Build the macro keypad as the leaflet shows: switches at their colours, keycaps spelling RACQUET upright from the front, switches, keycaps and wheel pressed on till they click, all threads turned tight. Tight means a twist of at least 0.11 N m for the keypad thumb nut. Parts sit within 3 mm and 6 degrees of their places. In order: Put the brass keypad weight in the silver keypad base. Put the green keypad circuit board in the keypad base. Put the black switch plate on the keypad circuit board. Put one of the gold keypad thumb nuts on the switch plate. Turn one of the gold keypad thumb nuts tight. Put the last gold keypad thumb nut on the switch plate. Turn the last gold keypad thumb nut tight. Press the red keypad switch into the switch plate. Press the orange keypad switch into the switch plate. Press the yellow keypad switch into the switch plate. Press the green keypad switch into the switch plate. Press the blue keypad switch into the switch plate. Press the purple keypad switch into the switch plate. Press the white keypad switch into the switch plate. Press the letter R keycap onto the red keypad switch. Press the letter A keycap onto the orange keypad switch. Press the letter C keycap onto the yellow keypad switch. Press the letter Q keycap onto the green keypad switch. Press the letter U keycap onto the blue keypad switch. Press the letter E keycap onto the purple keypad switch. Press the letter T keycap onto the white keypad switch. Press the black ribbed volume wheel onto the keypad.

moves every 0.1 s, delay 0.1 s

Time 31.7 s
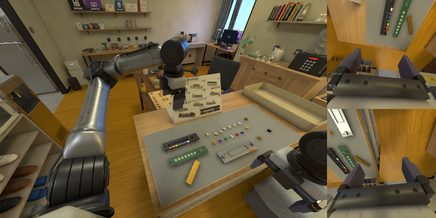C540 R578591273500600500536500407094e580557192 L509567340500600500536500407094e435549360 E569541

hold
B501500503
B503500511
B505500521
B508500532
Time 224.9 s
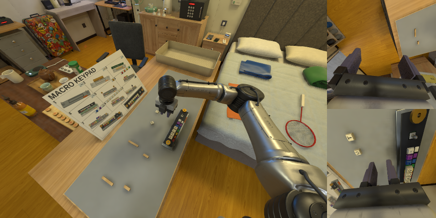C554 R501623333500600499588500453026e580587325 L388561221500600500587500550094e380543145 E470554

R474511532
R483517521
R493521509
R499516502
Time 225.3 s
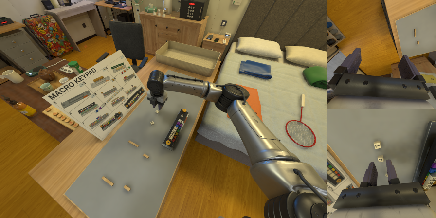C554 R492629345500600500589500454026e571589325 L388561221500600500587500550094e380543145 E470554

R500507500
hold
hold
hold
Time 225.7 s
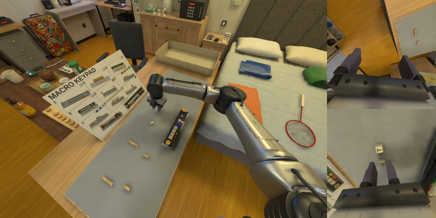C554 R491632345500600500589500454026e571590325 L388561221500600500587500550094e380543145 E470554

hold
hold
hold
R501507500500501500500
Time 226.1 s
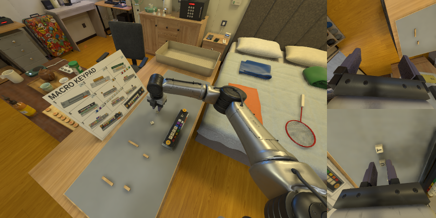C554 R491632345500600500589500454026e571590325 L388561221500600500587500550094e380543145 E470554

R502515499500503500500
R501518499
R500515499
R500509500
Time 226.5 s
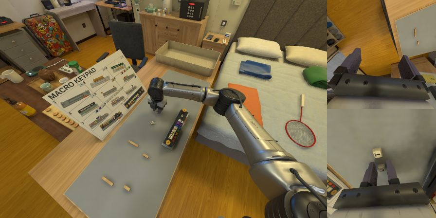C554 R492638345500600500587500451026e571593324 L388561221500600500587500550094e380543145 E470554

R500504500
hold
hold
R500500501500500500474
hold
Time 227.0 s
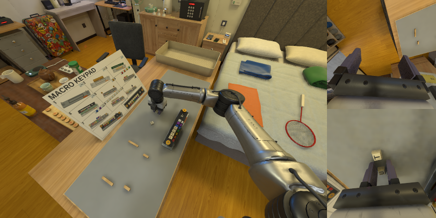C554 R492639345500600500587500451026e571594324 L388561221500600500587500550094e380543145 E470554

R500499500
hold
hold
hold
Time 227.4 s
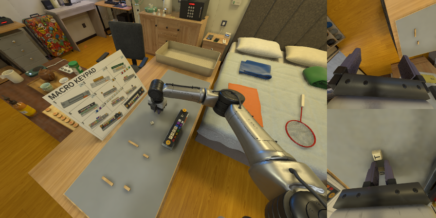C554 R492639345500600500587500451017e571594324 L388561221500600500587500550094e380543145 E470554

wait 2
R500490500e500492502
R500478500
R503468497
R508464492
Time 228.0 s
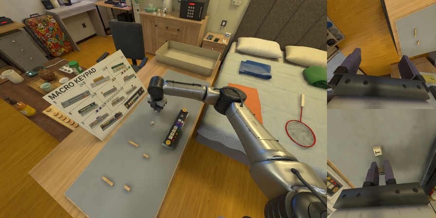C554 R492631344500600501587500451017e572589325 L388561221500600500587500550094e380543145 E470554

R519475482
R528490471499499500500
R534499465
R534501465e536498493
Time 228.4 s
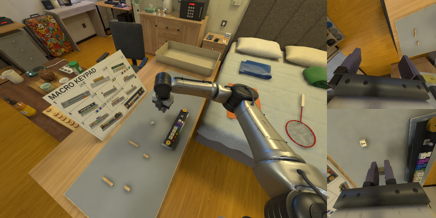C554 R503624333500600500588501452017e584588324 L388561221500600500587500550094e380543145 E470554

R533501467500499499500
R531501469
R526502473
R520502480499500500500
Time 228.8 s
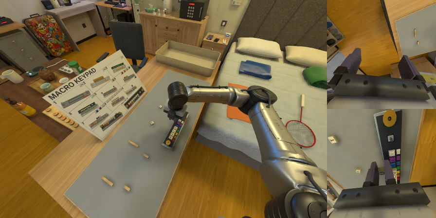C554 R516624320500600501588500453017e598587320 L388561221500600500587500550094e380543145 E470554

R511501489
R504500496
R500500499
hold
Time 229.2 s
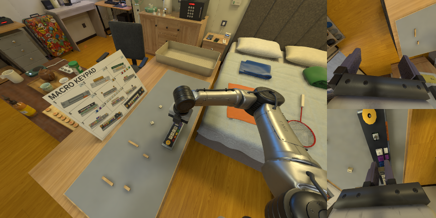C554 R519624317500600500588500453017e601587319 L388561221500600500587500550094e380543145 E470554

hold
hold
hold
R500506500
R500512500
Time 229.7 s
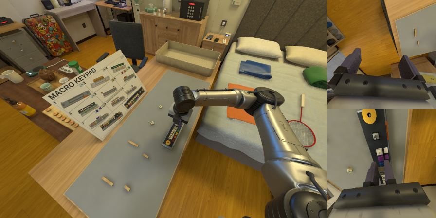C554 R519625317500600500588500453017e601587319 L388561221500600500587500550094e380543145 E470554

R500512500
R500508499
R500504500
hold
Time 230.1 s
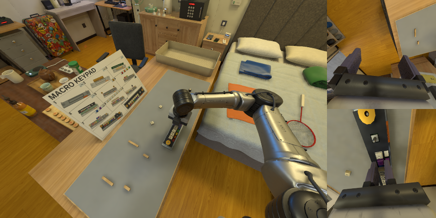C554 R519629317500600500588500453017e601589319 L388561221500600500587500550094e380543145 E470554

hold
R500505500
R500508500
hold
R500507499
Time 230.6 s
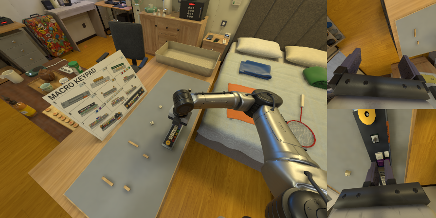C554 R519629317500600500588500453017e601589319 L388561221500600500587500550094e380543145 E470554

hold
hold
R500504499
R500501499500500500510
R500500499500500500509
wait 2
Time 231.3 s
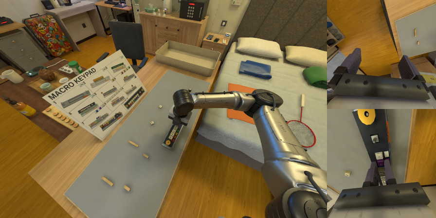C554 R519629317500600500588500453026e601589319 L388561221500600500587500550094e380543145 E470554

hold
hold
hold
hold
R498490501
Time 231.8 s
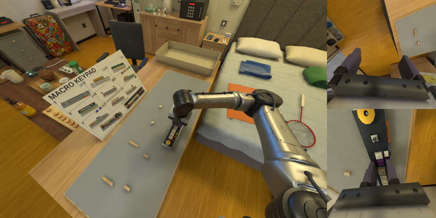C554 R519629317500600500588500453026e601589319 L388561221500600500587500550094e380543145 E470554

R494481502500502500500
R481483505500510500500
R468491508500518500500
R457498509500522500500e457501512
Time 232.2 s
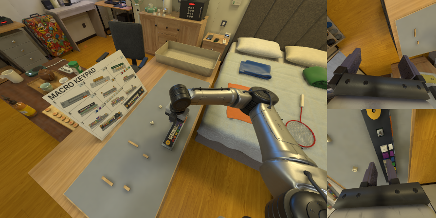C554 R511623319500600500580500441026e592588322 L388561221500600500587500550094e380543145 E470554

R453504510500524500500
R454509511500525500500
R459514510500523500500
R470518507501517500500
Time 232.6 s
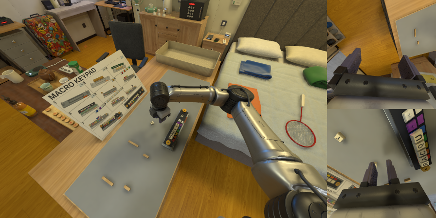C554 R492626323500600499554499416026e573590325 L388561221500600500587500550094e380543145 E470554

R483520504501511500500
R493514502
R498506501500501501500
hold
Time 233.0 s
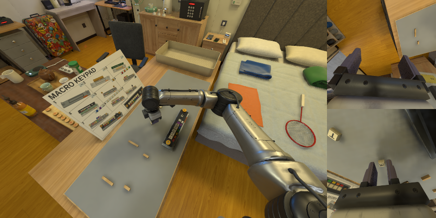C554 R487632324500600500545500411026e568594324 L388561221500600500587500550094e380543145 E470554

R500500500
hold
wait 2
R500507500500501500500
R500515500500502500500
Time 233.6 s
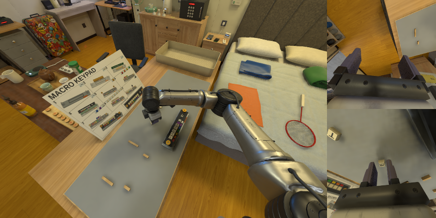C554 R487632324500600500545500411026e568594324 L388561221500600500587500550094e380543145 E470554

R500517500
R500515500
R500510500
R500504500
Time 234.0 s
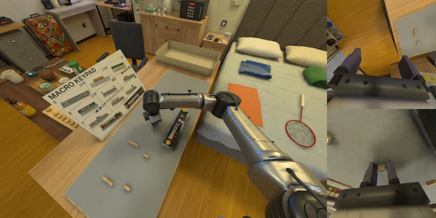C554 R487639324500600500544500410026e569597323 L388561221500600500587500550094e380543145 E470554

hold
R500500500500500500474
hold
hold
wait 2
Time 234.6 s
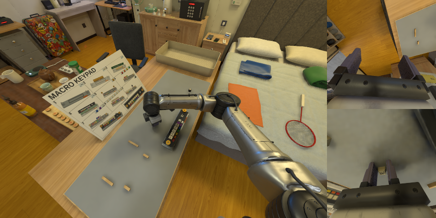C554 R487639324500600500544500410023e569598323 L388561221500600500587500550094e380543145 E470554

hold
hold
hold
R500488500
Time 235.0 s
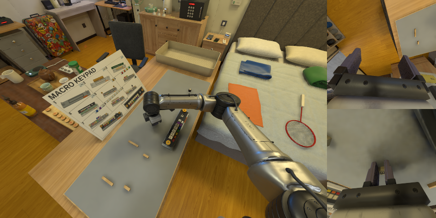C554 R487639324500600500544500410016e569597323 L388561221500600500587500550094e380543145 E470554

R501474500500499500500e500485504
R507465500500492500500e505480505
R517466499500483499500e514480504
R533478497500478500500
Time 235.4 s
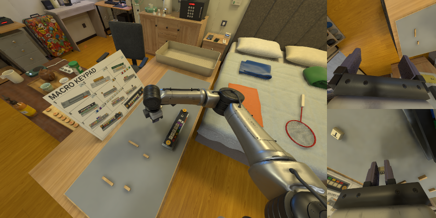C554 R491626324500600500555500417016e572590325 L388561221500600500587500550094e380543145 E470554

R548492495500476500500
R555501494499476499500
R553502494499476499500
R544501496499481500500
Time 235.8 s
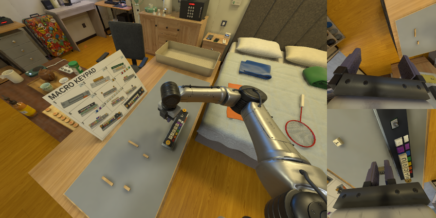C554 R512624322500600500582500442016e593588322 L388561221500600500587500550094e380543145 E470554

R533501497500487500500
R518501498500493500500
R506500499
R501500500
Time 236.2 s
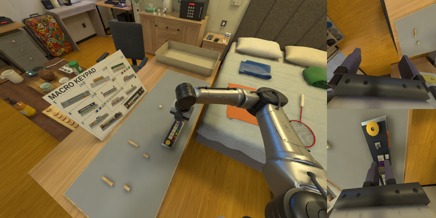C554 R522624321500600500588500453016e603586318 L388561221500600500587500550094e380543145 E470554

hold
hold
hold
hold
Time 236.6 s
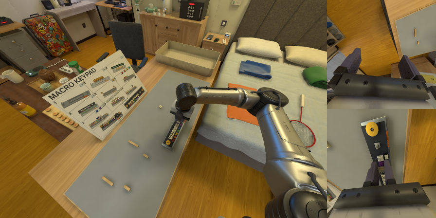C554 R522624321500600500588500453016e603586318 L388561221500600500587500550094e380543145 E470554

R499506501
R499512501
R500511500
R500508500
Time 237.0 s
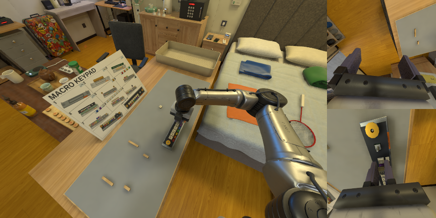C554 R522628321500600500588500453016e603588318 L388561221500600500587500550094e380543145 E470554

R500504500
hold
hold
R500505500
R500508500
